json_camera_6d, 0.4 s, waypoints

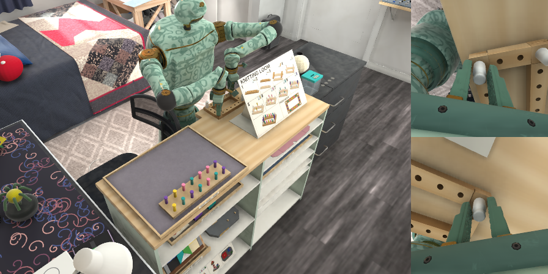R 70 -133 1650, 2 74 68, -18 67 -72, 24. L 140 -261 1789, 2 74 67, 31 63 -71, 24. Base. Camera 1050, -2 -74 -67
{"right": {"position": [0.070, -0.133, 1.650], "rotation": [0.984, 0.101, -0.146, -0.175, 0.669, -0.722], "gripper": 0.024}, "left": {"position": [0.140, -0.261, 1.789], "rotation": [0.952, -0.220, 0.214, 0.307, 0.634, -0.710], "gripper": 0.024}, "base": [0.000, 0.000, 0.000]}

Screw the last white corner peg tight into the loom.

{"right": {"position": [0.069, -0.132, 1.650], "rotation": [0.763, -0.447, 0.468, 0.647, 0.505, -0.572], "gripper": 0.024}, "left": {"position": [0.140, -0.260, 1.789], "rotation": [0.363, -0.632, 0.685, 0.931, 0.231, -0.281], "gripper": 0.024}, "base": [0.000, 0.000, 0.000]}
